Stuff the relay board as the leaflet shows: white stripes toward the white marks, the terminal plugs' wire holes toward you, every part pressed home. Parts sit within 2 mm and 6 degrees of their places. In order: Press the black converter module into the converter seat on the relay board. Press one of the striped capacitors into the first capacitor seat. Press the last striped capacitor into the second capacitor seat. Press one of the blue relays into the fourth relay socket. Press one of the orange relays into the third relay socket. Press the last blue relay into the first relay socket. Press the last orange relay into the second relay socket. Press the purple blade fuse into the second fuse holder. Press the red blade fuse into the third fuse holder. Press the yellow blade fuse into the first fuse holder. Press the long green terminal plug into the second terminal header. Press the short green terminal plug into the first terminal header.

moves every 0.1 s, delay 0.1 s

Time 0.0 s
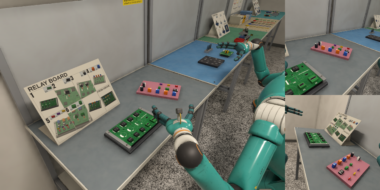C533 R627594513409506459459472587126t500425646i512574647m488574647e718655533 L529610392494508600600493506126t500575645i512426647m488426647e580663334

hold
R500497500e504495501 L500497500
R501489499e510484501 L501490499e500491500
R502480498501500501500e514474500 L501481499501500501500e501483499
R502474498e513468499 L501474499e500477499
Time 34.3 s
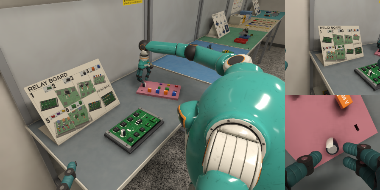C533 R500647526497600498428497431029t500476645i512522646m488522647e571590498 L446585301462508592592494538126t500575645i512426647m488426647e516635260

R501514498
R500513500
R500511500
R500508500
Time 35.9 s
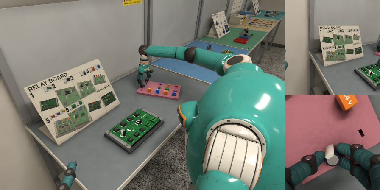C533 R501654525498600498428497431016t500481646i512513647m488515647e571593497 L446585301462508592592493538126t500575645i512426647m488426647e516635260

R500497500t500503499i500499499m500498499
R500493500t500508497i500496498m500494498
R499490500
R499488500t500508497i500495498m500494498
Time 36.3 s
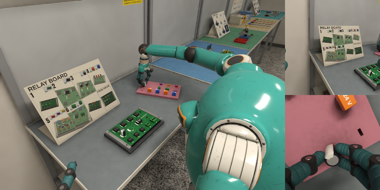C533 R501651525498600498428497431013t500482645i512512646m488514646e571592498 L446585301462508592592494538126t500575645i512426647m488426647e516635260

R500488500t500509497i500493497m500493498
R500493500m500492498
R500498500t500509497
hold
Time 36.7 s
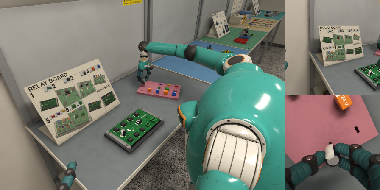C533 R500648525498600498428497431013t500483645i512512646m488513646e571591498 L446585301462508592592494538126t500575645i512426647m488426647e516635260

hold
R500495497500501500500
R499490493500504500500e503492502
R497486483500509501500
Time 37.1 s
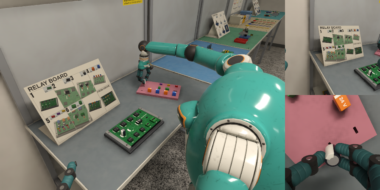C533 R500646524498600498426497433013t500483645i512512646m488513646e571589498 L446585301462508592592493538126t500575645i512426647m488426647e516635260

R495484471500515501500
R493485457500522500500
R492487447501528500500
R491490441501531500500t500511496i500492497m500491496
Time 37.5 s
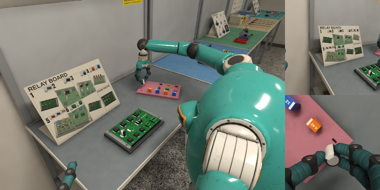C533 R498639506497600500409497459013t500483645i512512646m488513646e574588499 L446585301462508592592494538126t500575645i512426647m488426647e516635260

R490492440501532501500t500512496i500491497m500490496
R490494439501532501500t500513495i500490496m500489495e484501494
R490495438501533500500t500514494i500490496m500488495
R490497438501533500500
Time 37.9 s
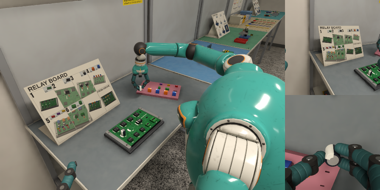C533 R493637479496600503400496506012t500483645i512511646m488513646e567589496 L446585301462508592592494538126t500575645i512426647m488426647e516635260

R490498438501533500500
R490500439501533500500
R490501438500533500500e465495478
R490503438500533500500e465493475
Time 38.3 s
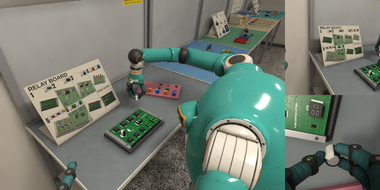C533 R489637452499600506415496552012t500483645i512511646m488513646e553590488 L446585301462508592592493538126t500575645i512426647m488426647e516635260

R490503439501532500500e464493471
R491507440501532500500e465494467
R491509443501531500500e468500465
R492512452501526500500
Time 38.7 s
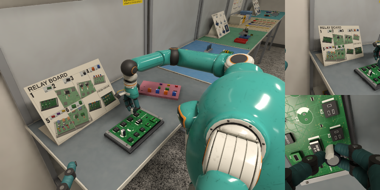C533 R485639425502600507448495586012t500483645i512511646m488513646e537588474 L446585301462508592592494538126t500575645i512426647m488426647e516635260

R495516463500520500500
R497515479500511500500t500511496i500492497m500490496
R499515492500504500500t500509497i500493498m500492497
R500509499
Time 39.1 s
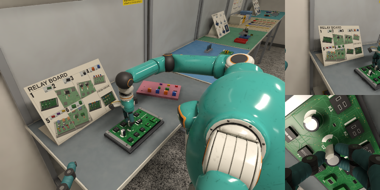C533 R484646415504600507466495594012t500483645i512511646m488513646e532592466 L446585301462508592592493538126t500575645i512426647m488426647e516635260

R500503500
hold
hold
R500502501499501502500
R499503501498501504500
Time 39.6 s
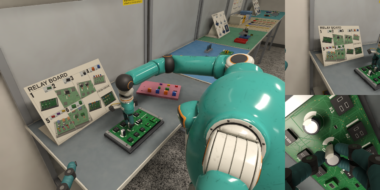C533 R484647415504600507466495594012t500483645i512511646m488513646e533593466 L446585301462508592592494538126t500575645i512426647m488426647e516635260

R500503500498501503500
R500503500
R500504501
R501504501
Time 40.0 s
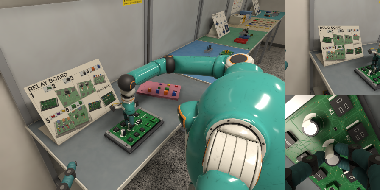C533 R483648415500600504467496594012t500483645i512511646m488513646e534595468 L446585301462508592592494538126t500575645i512426647m488426647e516635260

R501504500
R500505500
R500507500t500510496
R500508500t500512496i500491496m500490496
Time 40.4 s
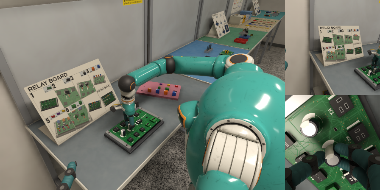C533 R483650415500600504467496594012t500483645i512511646m488513646e534595467 L446585301462508592592494538126t500575645i512426647m488426647e516635260

R500508500t500513495i500490496m500489496
R500508500t500514494i500490495m500488495
hold
Rt500513495
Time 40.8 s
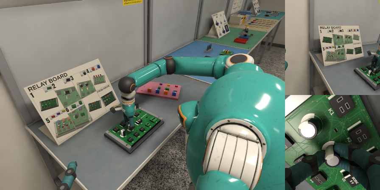C533 R484651415500600504467496594011t500483644i512511645m488512646e534596467 L446585301462508592592494538126t500575645i512426647m488426647e516635260

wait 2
R500503500
R500501500t500510497i500493498m500491497
R499501500t500503499i500497499m500497499
Rt500499500i500501500m500501500
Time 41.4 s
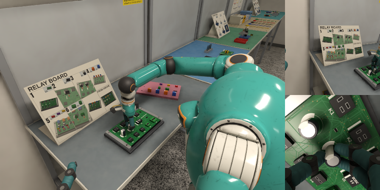C533 R484651415501600504467496594012t500483645i512511645m488513646e534596467 L446585301462508592592493538126t500575645i512426647m488426647e516635260

R500501500t500498500i500502500m500502500
Rt500498500i500503500m500503500
Rm500502500
hold
hold
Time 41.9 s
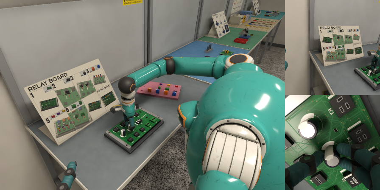C533 R484651415500600504467496594018t500480645i512514646m488516646e534596467 L446585301462508592592494538126t500575645i512426647m488426647e516635260

R500499500i500502500m500502500
R499493500i500504500m500503500
R500485501t500499501i500505501m500503501
R502479504m500503501
R505477510501502502500
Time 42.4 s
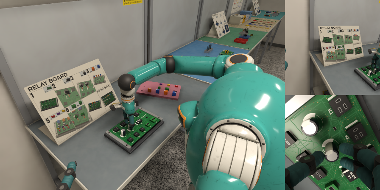C533 R484645416500600504467496594023t500479646i512519646m488519647e534593468 L446585301462508592592494538126t500575645i512426647m488426647e516635260

R511479524501505505500e516486524
R518484540501508506500i500501500
R524488552501510508500
R527492558500511510500
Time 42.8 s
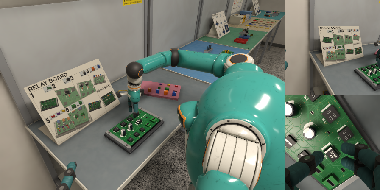C533 R491637432491599507479492597024t500479646i512520646m488520647e546589483 L446585301462508592592493538126t500575645i512426647m488426647e516635260

R529495560500511511500
R529498560500512510500
R529500560500512510500e570491531
R529502561499512511500e574487523
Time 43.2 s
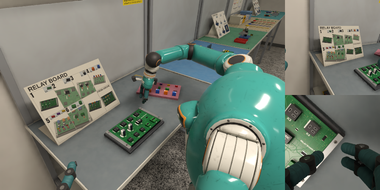C533 R503636458476597509498490599024t500479646i512520646m488520647e575586500 L446585301462508592592493538126t500575645i512426647m488426647e516635260

R529504561499511511500
R529505561499511511500
R529508560498511511500
R527511558497510511500
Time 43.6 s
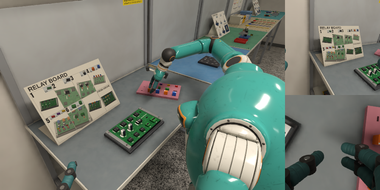C533 R515638485461591512516494598024t500479646i512520646m488520647e608579503 L446585301462508592592494538126t500575645i512426647m488426647e516635260

R524515552497509510500
R520518542498508508500t500499500
R512519526499505505500
R505517512
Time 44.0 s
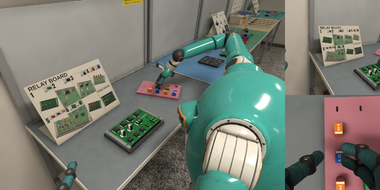C533 R524645503452587514527500596025t500478646i512520646m488520647e622572500 L446585301462508592592494538126t500575645i512426647m488426647e516635260

R502511504
hold
hold
hold
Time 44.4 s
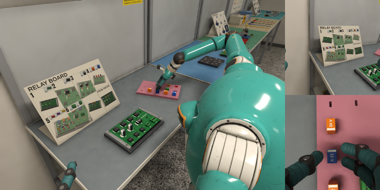C533 R524648504452587514528500596025t500478646i512520646m488520647e623573500 L446585301462508592592494538126t500575645i512426647m488426647e516635260

R499504499
R499509499
R500512500
R500512500
R500510500
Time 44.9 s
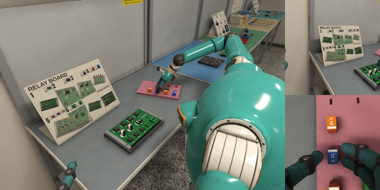C533 R524652504452587514528500596025t500478646i512520646m488520647e622576501 L446585301462508592592494538126t500575645i512426647m488426647e516635260

R501507500
R500504500
hold
hold
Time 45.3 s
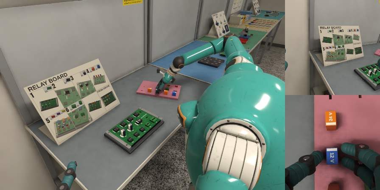C533 R524654504452587514528500596025t500478646i512520646m488520647e621577501 L446585301462508592592494538126t500575645i512426647m488426647e516635260

Rt500505500i500496500m500495500
Rt500506500i500495500
Rt500506500m500494500
Rt500506500i500495500m500494500
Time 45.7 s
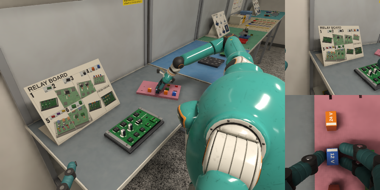C533 R524654504452587514528500596015t500483646i512516647m488516647e621577501 L446585301462508592592494538126t500575645i512426647m488426647e516635260

Rt500506500i500495500m500494500
Rt500502499i500499500m500499499
Rt500509496i500494498m500493497
Rt500517492i500488495m500487494
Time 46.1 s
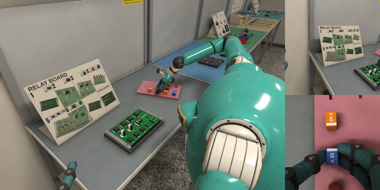C533 R524654504452587514528500596012t500485646i512515647m488514647e621577501 L446585301462508592592493538126t500575645i512426647m488426647e516635260

Rt500522489i500484493m500482493
R500498500i500484493m500483493
R500496500i500483493m500482493
R500493500
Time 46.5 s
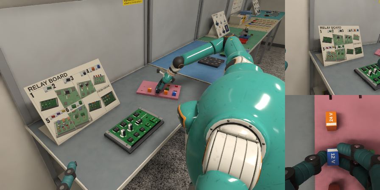C533 R524654504452587514528500596010t500487645i512514646m488514647e622576501 L446585301462508592592493538126t500575645i512426647m488426647e516635260

R500490500
R500488500
R501489500
R500493500
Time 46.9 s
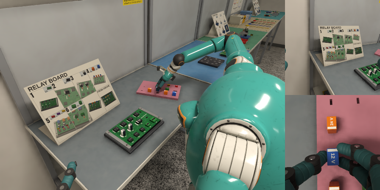C533 R524649504452587514528500596010t500487645i512514646m488513647e622574500 L446585301462508592592494538126t500575645i512426647m488426647e516635260

hold
hold
hold
R499495498
R497489495500497500500
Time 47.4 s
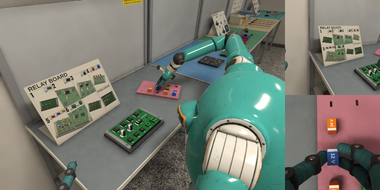C533 R524648504452587514528500596010t500487645i512514646m488513647e622573500 L446585301462508592592493538126t500575645i512426647m488426647e516635260

R492484486500492500500e498493500
R486482475499486500500e493497502
R479483464499480500500e486506504
R474486454500475499500e477514507
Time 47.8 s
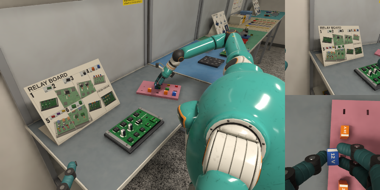C533 R519642495451587506513501599010t500487645i512514646m488513647e619573501 L446585301462508592592493538126t500575645i512426647m488426647e516636260

R470485450501472500500
R470497446499470499500
R468493447499470500500
R469498446500470499500
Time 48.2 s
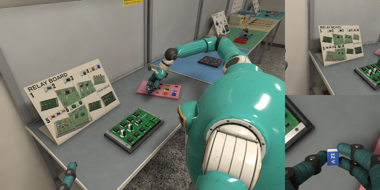C533 R506637472453587485470500595010t500487645i512514646m488513647e602583504 L446585301462508592592493538126t500575645i512426647m488426647e516635260

R469503447500471500500
R471505450500472500500e447519491
R476510458500476500500e455515489
R481513468500482500500
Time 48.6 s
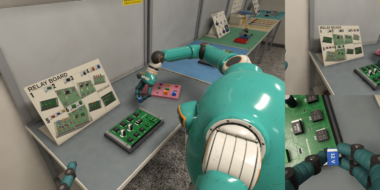C533 R494638449464587467432500574010t500487645i512514646m488513647e580592501 L446585301462508592592494538126t500575645i512426647m488426647e516635260

R490516481500490500500
R496514493
R500509499
hold
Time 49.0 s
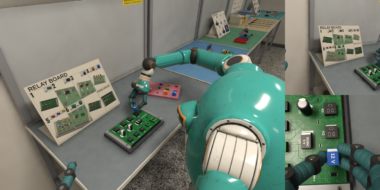C533 R490644442469588463423500564010t500487645i512514646m488513647e575596498 L446585301462508592592493538126t500575645i512426647m488426647e516635260

hold
hold
R501502501500500501500
R502504501499501502500
R502505501499501502500
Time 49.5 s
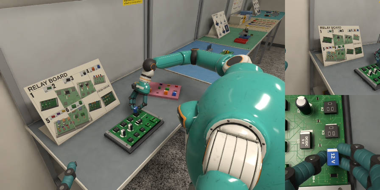C533 R490645443468587463424499565010t500487645i512514646m488513647e576597499 L446585301462508592592493538126t500575645i512426647m488426647e516635260

R501505500
R500504500
R500504500
R500504500
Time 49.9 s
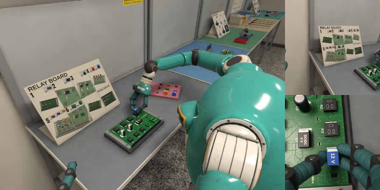C533 R490647443466586463424498565010t500487645i512514646m488514647e577598499 L446585301462508592592493538126t500575645i512426647m488426647e516635260

R500506500
R500508500
R500511500
R501513500
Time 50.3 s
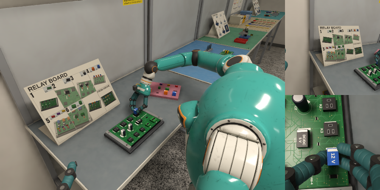C533 R490648443465586463424498565010t500487645i512514646m488513647e577598499 L446585301462508592592494538126t500575645i512426647m488426647e516635260

R501513500
Rt500519491i500483492m500482492
Rt500521490i500484494m500483493
hold
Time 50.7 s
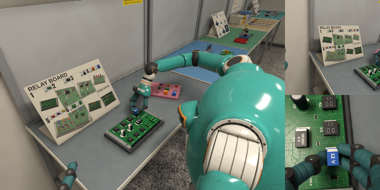C533 R490649443465586463424498565010t500486645i512513646m488513646e577599498 L446585301462508592592493538126t500575645i512426647m488426647e516635260

hold
R500505500
R500501500t500516493i500488495m500487495
R500501500t500506498i500496499m500495499
R500501500t500499500i500501500m500501500
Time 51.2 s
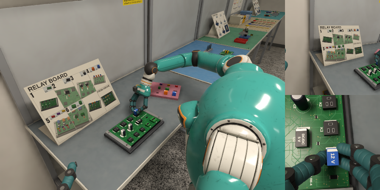C533 R490649443466586463424498565010t500486645i512514646m488513647e577599499 L446585301462508592592493538126t500575645i512426647m488426647e516635260

Rt500498500i500502500m500502500
Rt500498500i500503500m500502500
hold
Ri500501500
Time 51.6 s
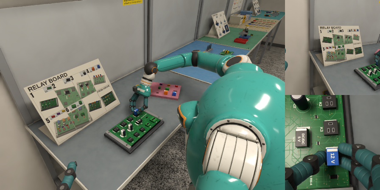C533 R490649443466586463424498565016t500483645i512517647m488516647e577599499 L446585301462508592592494538126t500575645i512426647m488426647e516635260

hold
R500499500
R500493500t500499500m500501500
R500487500
R501481502500501500500t500499500
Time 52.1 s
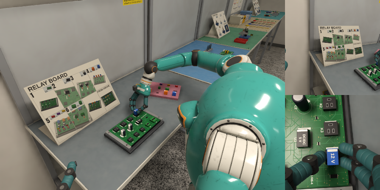C533 R490646443466586463424498565017t500482646i512517647m488517647e577597499 L446585301462508592592494538126t500575645i512426647m488426647e516635260

R504477505501503499500t500496500i500503500m500504500
R513479515501509498500
R522484527501515497500
R531489538502521496500
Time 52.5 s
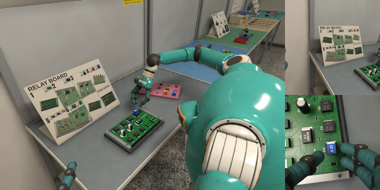C533 R496637450464588469433499575024t500479646i512520647m488520647e584591502 L446585301462508592592493538126t500575645i512426647m488426647e516635260

R537493544502525496500e549472508
R540497547501528496500
R540499547501528497500
R540503547501528499500
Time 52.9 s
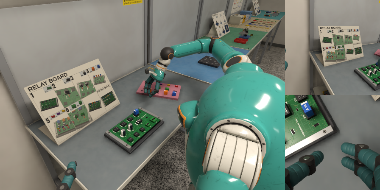C533 R513635470459590486469500595025t500479646i512520647m488520647e607578503 L446585301462508592592494538126t500575645i512426647m488426647e516635260

R540505547501528501500
R539508547501528502500
R537512545500526503500
R532517538500522503500
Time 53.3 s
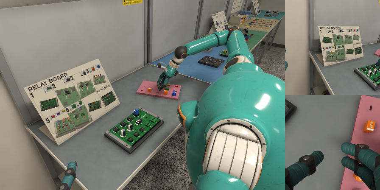C533 R529639491455589505510500600025t500479646i512520647m488520647e626564497 L446585301462508592592494538126t500575645i512426647m488426647e516635260

R526519530500518503500
R516519519500511502500
R507516508501505501500
R501510502
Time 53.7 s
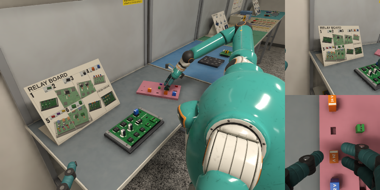C533 R537647500453587513528500596025t500479646i512520647m488520647e630560495 L446585301462508592592493538126t500575645i512426647m488426647e516635260

R500503500500500500500
hold
hold
R500505500
